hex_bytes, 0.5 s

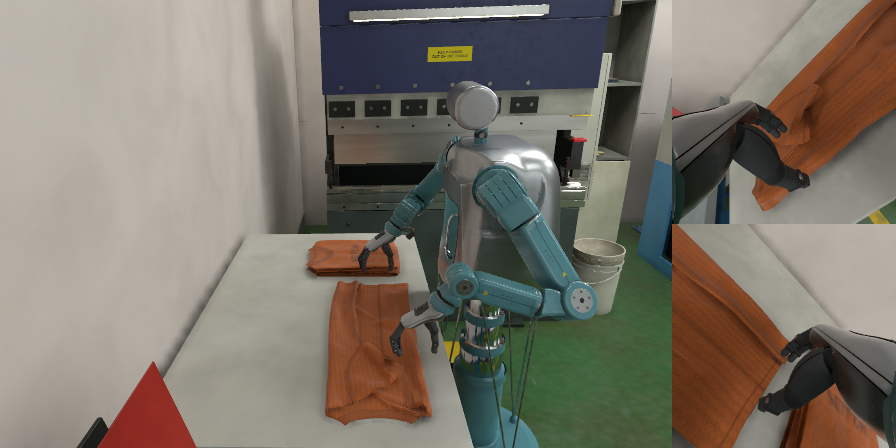R 123 730 1540, 3 100 0, -100 3 0, 72, tips 15 3 125, 21 90 126, 4 90 125. L 181 724 1051, 4 100 0, 100 -4 -6, 71, tips 15 -3 125, 21 -89 125, 4 -90 125. Base. Camera 811, -1 34 94, 100 3 0

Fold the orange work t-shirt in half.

8098048087A87EA64B8688018688007FF75C7FF80176D8018D24C873C8648089048148007B47F380087B80080186E801800800800
